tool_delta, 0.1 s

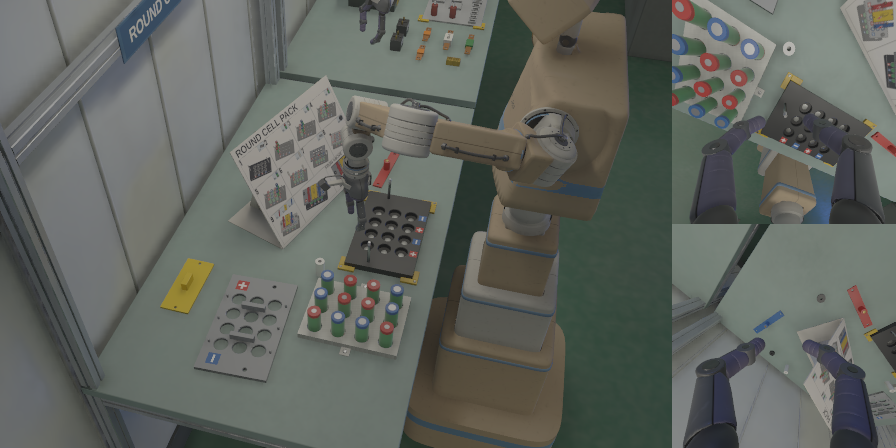R 97 1036 1817, -23 97 7, 46 17 -87, 44, tips 0 -30 146, 0 30 147. L 50 1179 1202, 1 100 0, -29 0 96, 44, tips 0 31 146, 0 -30 146. Base. Camera 1369, 0 71 71, 100 0 0

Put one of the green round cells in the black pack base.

R500500500500500500501t500500500 L519456541500501487501t500499500i500499500 B500500500
